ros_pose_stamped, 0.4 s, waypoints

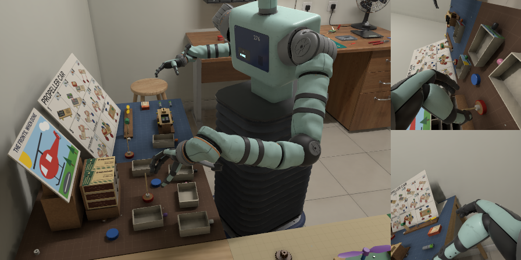R 244 -421 91, 55 78 -30, 80 -59 -5, 81, tips 13 -10 103, 18 89 104, 3 90 105. L 584 216 69, 58 -9 -81, 5 100 -8, 46, tips 13 -10 105, 18 -68 105, 4 -69 105. Base. Camera 843 856 637, -43 -74 -52, -86 51 -1
right_pose: {position: {x: 0.2440, y: -0.4212, z: 0.0908}, orientation: {x: -0.726, y: -0.348, z: -0.520, w: 0.286}}
right_gripper: {position: 0.0806}
right_thumb: {thumb_x: 0.0126, thumb_y: -0.0103, thumb_z: 0.1033}
right_index: {index_x: 0.0178, index_y: 0.0890, index_z: 0.1043}
right_middle: {middle_x: 0.0034, middle_y: 0.0896, middle_z: 0.1053}
left_pose: {position: {x: 0.5843, y: 0.2163, z: 0.0691}, orientation: {x: 0.010, y: 0.951, z: -0.045, w: 0.306}}
left_gripper: {position: 0.0461}
left_thumb: {thumb_x: 0.0125, thumb_y: -0.0100, thumb_z: 0.1045}
left_index: {index_x: 0.0177, index_y: -0.0683, index_z: 0.1053}
left_middle: {middle_x: 0.0035, middle_y: -0.0692, middle_z: 0.1049}
base: {forward: 0.0000, left: 0.0000, turn_left: 0.000}

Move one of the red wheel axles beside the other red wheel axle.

right_pose: {position: {x: 0.2440, y: -0.4210, z: 0.0906}, orientation: {x: -0.725, y: -0.348, z: -0.520, w: 0.286}}
left_pose: {position: {x: 0.6118, y: 0.2154, z: 0.0256}, orientation: {x: 0.011, y: 0.950, z: -0.044, w: 0.309}}
left_gripper: {position: 0.0465}
left_thumb: {thumb_x: 0.0124, thumb_y: -0.0096, thumb_z: 0.1044}
left_index: {index_x: 0.0177, index_y: -0.0684, index_z: 0.1053}
left_middle: {middle_x: 0.0035, middle_y: -0.0693, middle_z: 0.1048}
base: {forward: 0.0001, left: 0.0001, turn_left: 0.000}
